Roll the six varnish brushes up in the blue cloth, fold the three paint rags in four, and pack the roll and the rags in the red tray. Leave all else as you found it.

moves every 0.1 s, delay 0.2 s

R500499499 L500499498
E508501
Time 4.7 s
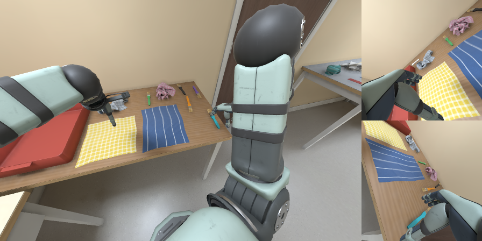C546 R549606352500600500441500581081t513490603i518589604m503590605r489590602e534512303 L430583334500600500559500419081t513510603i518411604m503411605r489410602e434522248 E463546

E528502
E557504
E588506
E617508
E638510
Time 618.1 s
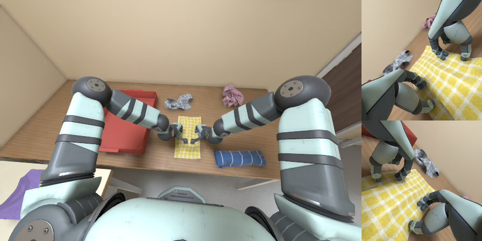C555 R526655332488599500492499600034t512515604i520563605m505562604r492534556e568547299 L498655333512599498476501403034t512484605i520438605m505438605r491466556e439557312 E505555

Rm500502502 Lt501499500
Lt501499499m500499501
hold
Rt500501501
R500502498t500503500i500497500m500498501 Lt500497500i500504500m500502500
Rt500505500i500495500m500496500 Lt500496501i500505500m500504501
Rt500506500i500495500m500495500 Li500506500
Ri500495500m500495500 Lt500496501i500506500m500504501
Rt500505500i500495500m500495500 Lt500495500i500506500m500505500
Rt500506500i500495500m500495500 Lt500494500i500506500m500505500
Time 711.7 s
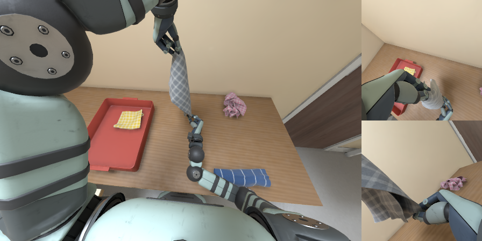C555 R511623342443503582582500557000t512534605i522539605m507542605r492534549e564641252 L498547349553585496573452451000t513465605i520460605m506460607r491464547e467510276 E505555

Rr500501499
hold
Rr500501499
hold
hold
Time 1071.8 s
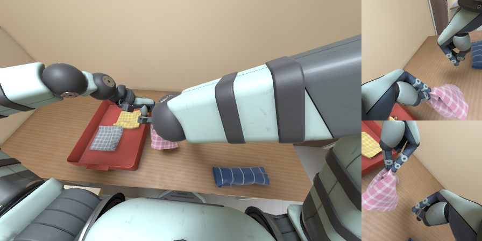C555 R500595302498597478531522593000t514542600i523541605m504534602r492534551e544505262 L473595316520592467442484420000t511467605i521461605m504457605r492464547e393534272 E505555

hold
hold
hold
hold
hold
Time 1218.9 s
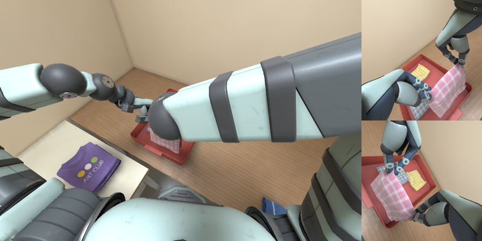C555 R499595303499597477530522593000t511531606i515543605m507542605r492536547e543505262 L473595316520593468443484420000t514469605i522460605m505459604r492464547e392536273 E505555

R502506499498500499500 L502506500498500499500
R503513500497499498500 L503513501497500498500
R503516502496499498500 L503516502496499498500
R503516501496499498500 L503516502496499498500
R503516500496499498500 L504516501496499497500
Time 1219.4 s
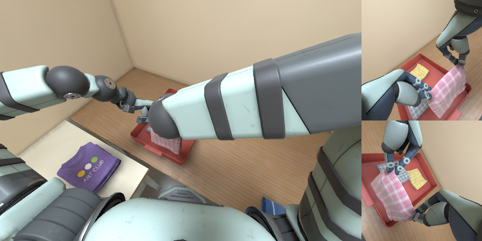C555 R499598303500597475530524592000t511531606i515543605m507542605r492536547e541506264 L473598316521591465442483420000t514469605i522460605m505459604r492464547e392538275 E505555

R503516500496500498500 L503516501496499497500
R503516501495500497500 L502515501495500498500
R503516502495499498500 L502516502495500498500
R502516502495499500500 L502517502495499499500
R502517501495500501500 L503517502495499501500
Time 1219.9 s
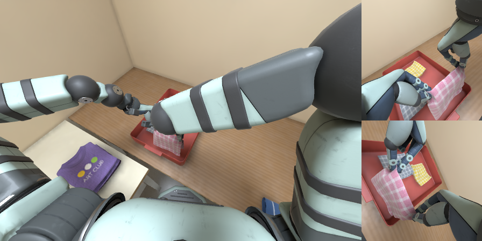C555 R501607304505594467530530590000t511531606i515543605m507542605r492536547e538511270 L475607317526587458443479421000t514469605i522460605m505459604r492464547e393541279 E505555

R503517501495500502500 L503516502495500503500
R503517501495500503500 L502516501494500503500
R503515502494500504500 L502514501494500503500
R503512503494500503500 L503512502495500503500
R504509505496500502500 L504509505497500502500
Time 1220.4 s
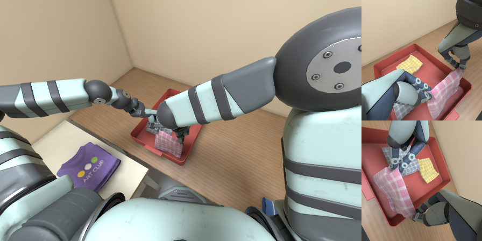C555 R501616305503590457529540587000t511531606i515543605m507542605r492536547e538516277 L476616318524583449444469423000t513469605i522460605m505459604r492464547e397543285 E505555

R505506507 L505506508498500501500
R507504510499500501500 L506504511
R508503513 L508503513499500500500
R510503516499500501500 L510502516499500501500
R511503518 L511503518499500501500
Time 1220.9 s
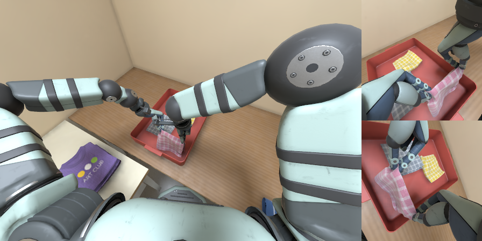C555 R503621309500587451527547584000t511531606i515543605m507542605r492536547e540520282 L477621322522580444445463425000t513469605i522460605m505459604r492464547e403544291 E505555

R511503518499500501500 L511503518499500501500
R510503517 L510504516
R509505515 L509504515499500500500
R508506513 L508505513
R508507512500500500500 L507507513
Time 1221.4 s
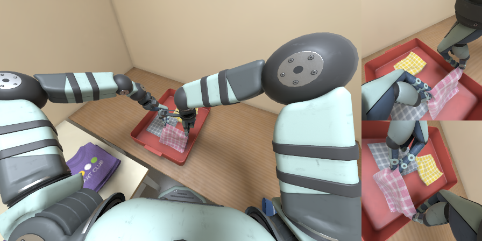C555 R508623319499586449527549583000t511531606i515543605m507542605r492536547e542524285 L483624332521579442445461426000t513469605i522460605m505459604r492464547e412544298 E505555

R508509512 L507509512
R507510511 L507510511
R507510510 L507510511
R506510510 L506510509
R506511509 L505510508
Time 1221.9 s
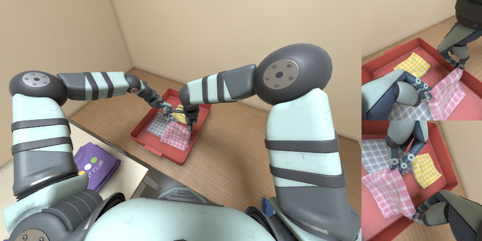C555 R512628326499586449527549583000t511531606i515543605m507542605r492536547e542528289 L486628339521578442445460427000t513469605i522460605m505459604r492464547e419547303 E505555

R505510507 L505510507
R505510506 L505510507
R505511506 L504511506
R504511505 L504511505
R504510504 L504510505
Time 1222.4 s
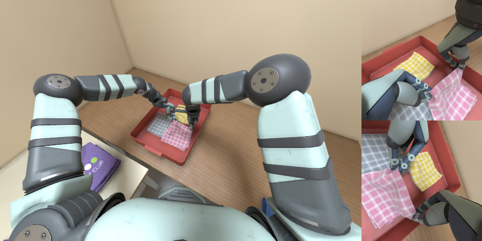C555 R515634331499586449527549583000t511531606i515543605m507542605r492536547e542533292 L489634345521578442445460427000t513469605i522460605m505459604r492464547e424552307 E505555

R503510504 L503510504
R503510504 L503510503
R503510503 L503509503
R503509503 L502509503
R503509502 L502508503
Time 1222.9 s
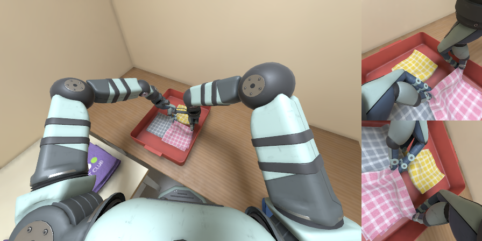C555 R516640334499586449527549583000t511531606i515543605m507542605r492536547e541538295 L491640348521579442445460427000t513469605i522460605m505459604r492464547e428556309 E505555

R503508502 L502508502
R502507502 L502507501
R502507501 L502507501
R502507501 L502507501
R502506501 L501506501
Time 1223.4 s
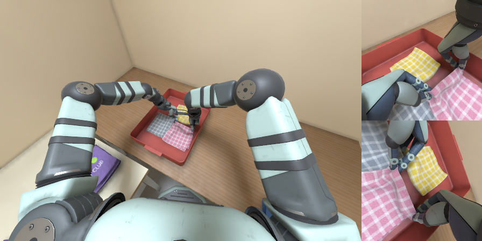C555 R517645336499586449527549583000t511531606i515543605m507542605r492536547e541543297 L492645350521579442445460427000t513469605i522460605m505459604r492464547e431560310 E505555

R502506500 L501505501
L501503500
R501500499
hold
hold
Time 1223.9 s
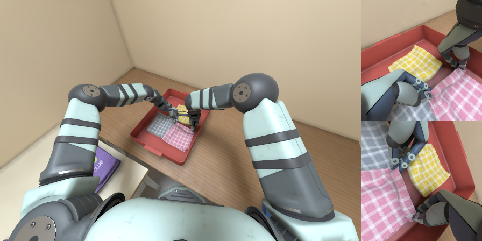C555 R518649337499586449527549583000t511531606i515543605m507542605r492536547e541545298 L492649351521579442445460427000t513469605i522460605m505459604r492464547e432563311 E505555

hold
hold
hold
R502499499
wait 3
Rt503522491i502489496m498493496 Lt501481492i495508496m499505497r500500501
Rt502509496i503497499m499501499r500499503 Lt500492496i498500499m500496499r500501504
Rt501495499i503511500m499511500r500500506 Lt499506499i499488501m500486501r500503506
Rt500490499i501517500m499516500r500500506 Lt500512500i499484501m501484502r500501505
Rt501488499i501518499m498515500r500499505 Lt500515501i499483500m501485502r500501505
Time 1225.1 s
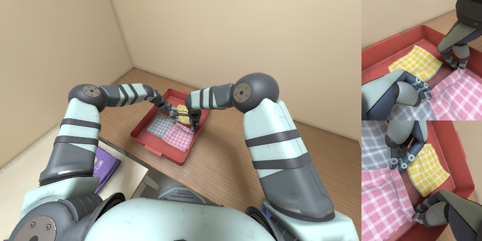C555 R518649337499586449527549583000t512530606i519542605m507543605r492536548e541545298 L492649351521579442445460427000t513468605i522458605m504458604r492464548e432563311 E505555

Rt500492500i500510499m499508500 Lt500508500i498491499m500493500
Rt500497500i500503500m500502500r500499502 Lt500503500m500498500
Li499500500m500501500
hold
hold
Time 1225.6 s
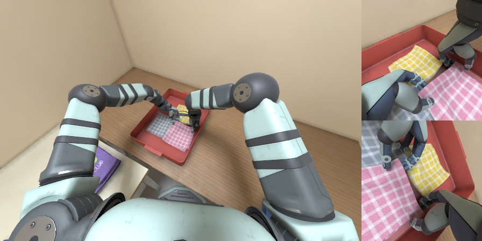C555 R518649337499586449527549583027t513520604i520559605m505559605r492534555e541545298 L492649351521579442445460427027t513480604i520441605m505441605r492466555e432563311 E505555

R500499500 L501499499
L501499500
R501499500 L501498501
R501498500 L501498500500499501500
R501498500499500501500 L501497500
R501498501 L501497501500500500500
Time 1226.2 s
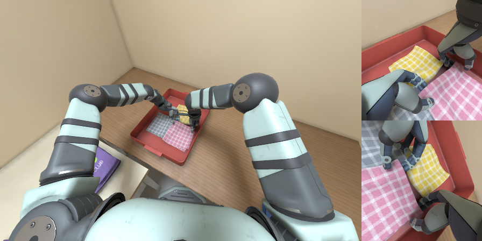C555 R518648338499586449527549583027t513520604i520559605m506559605r492534555e541545298 L492649351521579442445460427027t513481604i520441605m505441605r492466555e433563311 E505555

R502497501 L501497501
R502497501 L501497501
R502496501501500500500 L502495501
R502495501502500500500 L502495501502500501500
R502494502503500501500 L503494502503501501500
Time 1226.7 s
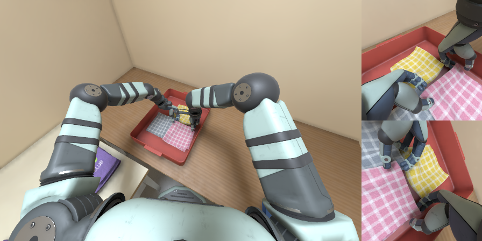C555 R519647339498586448526550582027t513520604i520559605m506559605r492534555e541545298 L492647352521579442446460426027t513481604i520441605m505441605r492466555e434562311 E505555

R503493502503501501500 L503492502503501501500
R503491502504501501500 L503490503504501501500e501498500
R503489502504501501500 L502489502504501501500
R503487501504501501500 L501488501504501500500
R502487500505501500500 L501486500505501500500
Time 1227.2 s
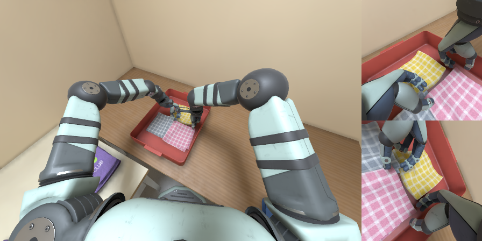C555 R520644341497589454527545585027t513520604i520559605m506559605r492534555e543542297 L494644354519582446445463425027t513481604i520441605m505441605r492466555e434560311 E505555

R500485498506501498500 L501484498506501499500
R500483498507501497500 L500483498507500497500
R500481498507500496500 L500481498507500496500
R499479497507500496500 L500479497507500496500
R500478497507500496500 L500478497507500496500
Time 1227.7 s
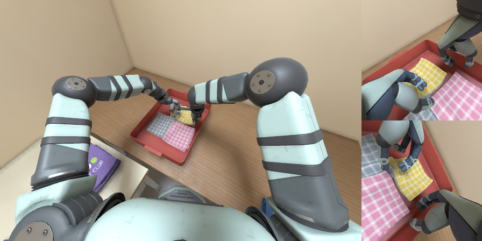C555 R520636341498593464529535589027t513520604i520559605m506559605r492534555e544535294 L494636355520587455443473422027t513481604i520441605m505441605r492466555e429555309 E505555

R500478497507500497500e498488491 L500478497507500497500
R500478497506500497500 L500478497506500497500
R500479497505500497500 L500478497506500497500
R500484497504500498500 L500483497504500498500
L501492498502500499500
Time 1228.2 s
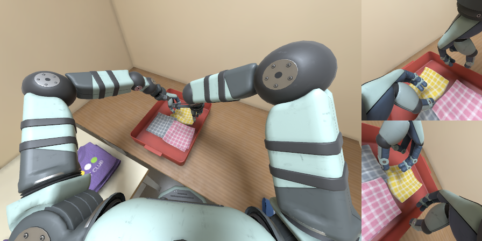C555 R520624341505597476531522593027t513520604i520559605m506559605r492534555e542526288 L494624355526590466442487420027t513481604i520441605m505441605r492466555e421549305 E505555

L501498499
R502500500
hold
hold
L504504506502500501500
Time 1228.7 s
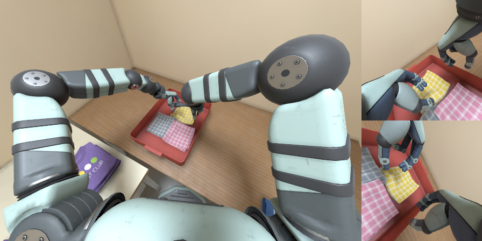C555 R520621341506597478531519593027t513520604i520559605m506559605r492534555e541524285 L494621354528591469442490419027t513481604i520441605m505441605r492466555e419547303 E505555

L508508515504500503500
L510512519504499503500
L510513519505499503500
L509514518505499504500
L509514518506499504500
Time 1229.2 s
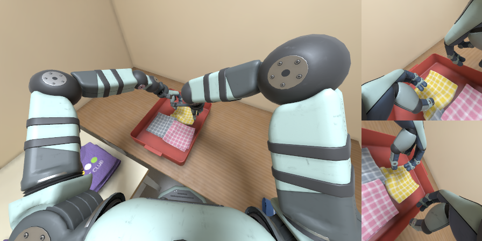C555 R520621341506597478531519593027t513520604i520559605m506559605r492534555e541524285 L496625361525593474443492418027t513481604i520441605m505441605r492466555e425548306 E505555

L508516517506498504500
L508517516506498504500
L508518514506499503500
L507520512504499502500
L506522511503499502500
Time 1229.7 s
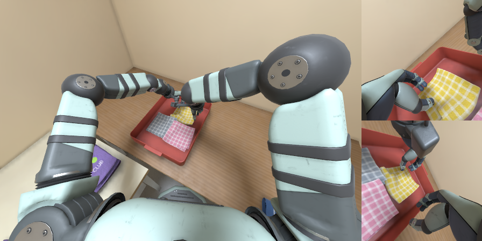C555 R520621341506597478531519593027t513520604i520559605m506559605r492534555e541524285 L501635372518597484445497417027t513480604i520441605m505441605r492466555e435554310 E505555

L505523511503500502500
L504521508503500502500
L503518505502499501500
L502513502502499500500
L501510500
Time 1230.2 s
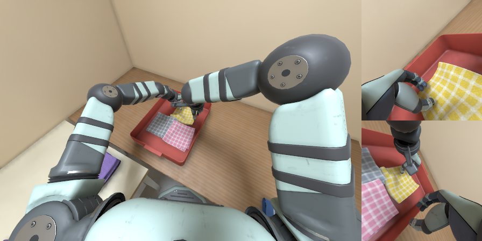C555 R520621341506597478531519593027t513520604i520559605m506559605r492534555e541524285 L503647378515598489446499416027t513480604i520441605m505441605r492466555e444563312 E505555

L500508499
L500506498
L501504499
L501503499
hold
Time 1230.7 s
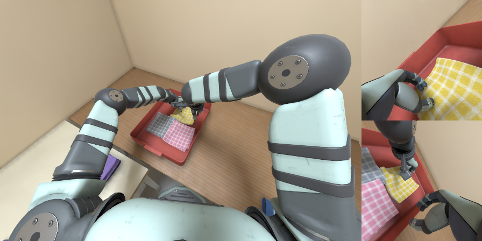C555 R520621341506597478531519593027t513520604i520559605m506559605r492534555e541524285 L504652379515598491446500416027t513480604i520441605m505441605r492466555e446568313 E505555

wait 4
L500500499
hold
L500501498
L500501498
L500502498
hold
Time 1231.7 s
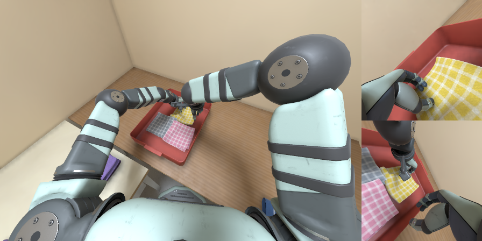C555 R520621341506597478531519593027t513520604i520559605m506559605r492534555e541524285 L504653379515598491446501416026t513480604i520441605m505442605r492466555e446569313 E505555

Lm499499500
Lt500499500
L501501499
L501501501
L501501502m500499501
L501501502
L502501501m501498501
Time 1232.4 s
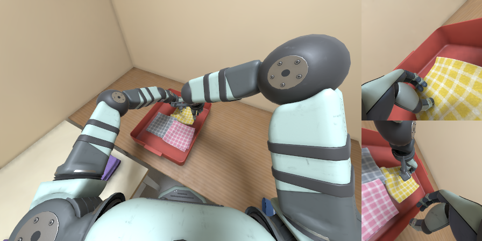C555 R520621341506597478531519593027t513520604i520559605m506559605r492534555e541524286 L504653379515598491446501416026t513480604i520441605m505442604r492466555e447570313 E505555

L502501501t499499500
L502501501m501497502
L502501501m500497502
L502501501m500497502
L501501501
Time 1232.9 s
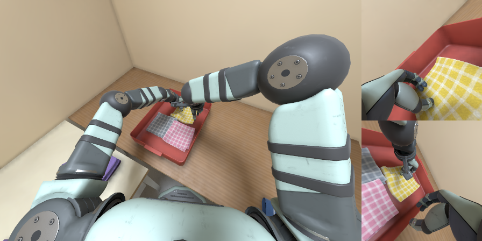C555 R520621341506597478531519593027t513520604i520559605m506559605r492534555e541524286 L505653381515598491446501416026t512480605i520441605m506442605r492466555e449571313 E505555

Lm500496501
hold
hold
R500499499 L501498499t501500500
L501495499
R500498499 L501491499
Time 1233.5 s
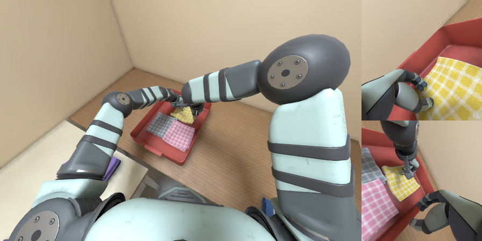C555 R520621341506597478531519593027t513520604i520559605m506559605r492534555e541524286 L505653382515598491446501416026t512480604i520441605m506441605r492466555e449571313 E505555

L500487498m499500500
L500484498m500502499
R501499498501499500500 L500482498m500503499
R503499497502497501500 L501477494500498501500
R505499495503495503500 L501472489500495501500
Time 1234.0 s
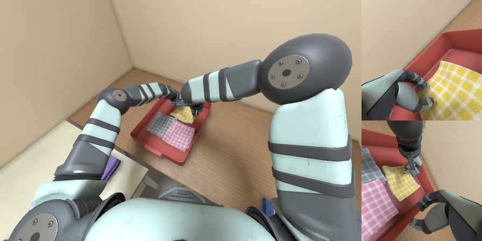C555 R520621341506597478531519593027t513520604i520559605m506559605r492534555e541524285 L505647381515598491446500416026t513480604i520441605m505440605r492466555e448567313 E505555

R508499490503495504500 L501465482500494501500
R510499487503494504500 L501462475500495501500
R512500486504494504500 L501465470500495501500
R512500486504494503500 L501471467500494501500
R511501486503494503500 L501482467500494501500e490481492
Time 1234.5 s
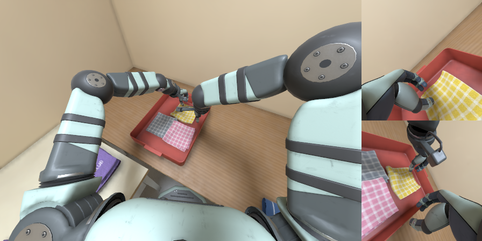C555 R523621337503599484521515597027t513520604i520559605m506559605r492534555e548520283 L505630373514599492454500411026t513480604i520441605m505441605r492466555e443552310 E505555

R510501487503494504500 L501492468500494501500e493489495
R510501488504494504500 L500498468500494501500
R510501488504494504500 L501499467500494501500
R510501488503494504500 L501499466500495501500
R510501488503494503500 L501499464500495501500
